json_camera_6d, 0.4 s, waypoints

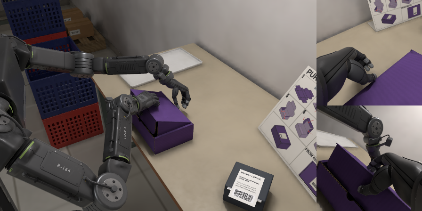R -44 6 1113, 15 45 88, 61 -74 28, 48, tips 14 8 105, 18 68 105, 3 69 105, -10 66 102, -23 66 92. L 94 2 1198, 6 99 15, -97 9 -23, 15, tips 12 -26 104, 17 -53 105, 3 -54 105, -10 -54 102, -23 -55 92. Base. Camera 802, -3 -80 -60
{"right": {"position": [-0.044, 0.006, 1.113], "rotation": [-0.781, -0.494, 0.382, 0.607, -0.745, 0.277], "gripper": 0.048, "thumb": [0.014, 0.008, 0.105], "index": [0.018, 0.068, 0.105], "middle": [0.003, 0.069, 0.105], "ring": [-0.010, 0.066, 0.102], "little": [-0.023, 0.066, 0.092]}, "left": {"position": [0.094, 0.002, 1.198], "rotation": [0.237, 0.131, -0.963, -0.970, 0.095, -0.226], "gripper": 0.015, "thumb": [0.012, -0.026, 0.104], "index": [0.017, -0.053, 0.105], "middle": [0.003, -0.054, 0.105], "ring": [-0.010, -0.054, 0.102], "little": [-0.023, -0.055, 0.092]}, "base": [0.000, 0.000, 0.000]}

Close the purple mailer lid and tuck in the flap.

{"right": {"position": [-0.054, 0.026, 1.121], "rotation": [-0.796, -0.477, 0.372, 0.563, -0.808, 0.170], "gripper": 0.032, "thumb": [0.012, 0.014, 0.104], "index": [0.017, 0.065, 0.105], "middle": [0.003, 0.066, 0.105], "ring": [-0.010, 0.066, 0.102], "little": [-0.023, 0.064, 0.092]}, "left": {"position": [0.095, 0.003, 1.199], "rotation": [0.237, 0.131, -0.963, -0.969, 0.095, -0.226], "gripper": 0.016, "thumb": [0.012, -0.025, 0.105], "index": [0.017, -0.053, 0.105], "middle": [0.003, -0.054, 0.106], "ring": [-0.010, -0.054, 0.102], "little": [-0.023, -0.055, 0.092]}, "base": [0.000, 0.000, 0.000]}
